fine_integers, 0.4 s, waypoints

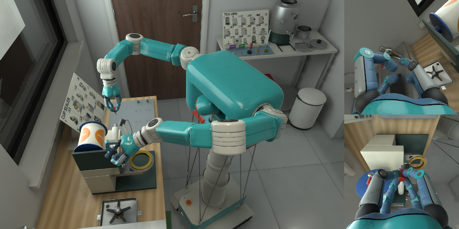R 477 -274 352, 12 26 -96, -37 91 20, 10, tips 0 -11 122, 12 0 123, 0 12 122, -11 0 123. L 605 45 428, 87 -26 -41, -31 -95 -5, 6, tips 0 0 123, 19 0 91, 0 -19 91, -19 0 91. Base. Camera 660 669 1190, -34 -63 -70, -87 49 -3
47666,-27421,35223,-5358,29057,3482,972,0,-1147,12191,1234,0,12253,0,1165,12247,-1090,0,12276,60493,4547,42802,24997,-4403,16242,618,0,26,12307,1934,0,9078,0,-1933,9120,-1935,0,9079,0,0,0

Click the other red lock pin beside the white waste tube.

50253,-22943,34326,-5341,29013,3486,0,0,764,10971,-1742,0,10041,0,-1803,10032,1907,0,9946,60493,4531,42806,24994,-4407,16241,640,0,4,12294,1943,0,9071,0,-1919,9105,-1943,0,9071,6,-4,-1
